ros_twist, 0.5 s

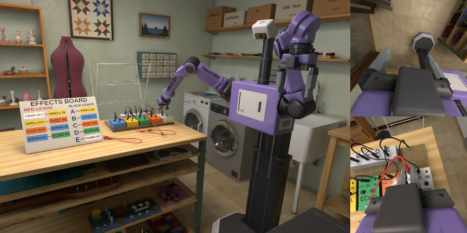R 291 -787 984, -1 -71 -70, -100 2 0, 12. L 383 394 1304, 0 0 -100, 0 -100 0, 94. Base. Camera 1129 865 1413, -49 -83 -26, -86 50 3

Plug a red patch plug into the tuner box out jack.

right_twist: {linear: {x: 0.000, y: 0.000, z: -0.021}, angular: {x: 0.00, y: 0.00, z: 0.00}}
right_gripper: {position: 0.000}
left_twist: {linear: {x: 0.000, y: 0.000, z: 0.000}, angular: {x: 0.00, y: 0.00, z: 0.00}}
left_gripper: {position: 0.094}
cmd_vel: {linear: {x: 0.000, y: 0.000}, angular: {z: 0.000}}
